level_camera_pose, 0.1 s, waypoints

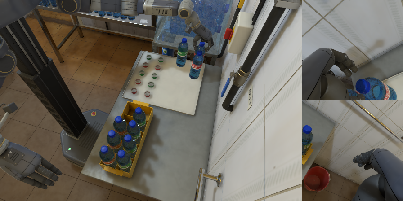R -346 637 182, 0 100 0, 92 0 -40, 96, tips 15 -12 123, 21 106 124, 4 106 125, -13 107 122, -28 104 102. L 269 757 857, 0 100 0, -98 0 21, 43, tips 15 -18 125, 24 -76 126, 6 -76 125, -10 -40 66, -22 -39 60. Base. Camera 995, -1 83 56, 100 1 0
R413659295500600500592500460096t500500500i500500500m500500500r500500500l500500500 L567689464500600500402500521043t500500500i500500500m500500500r500500500l500500500 B500500500

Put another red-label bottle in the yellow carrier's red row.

L567690464500600500402500522043r500499499
